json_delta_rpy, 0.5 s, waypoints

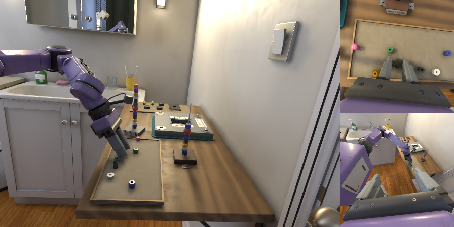R 366 -85 1278, -6 86 -50, 95 21 25, 94. L 513 380 892, 48 15 -86, 30 -95 0, 30. Camera 820 -150 1216, -29 91 -31, 94 33 9

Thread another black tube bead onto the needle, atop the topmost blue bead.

{"right": {"position": {"x": -0.2, "y": -0.3, "z": 0.0}}, "left": {"position": {"x": -0.3, "y": -0.3, "z": -1.9}, "grip": 0.11}}
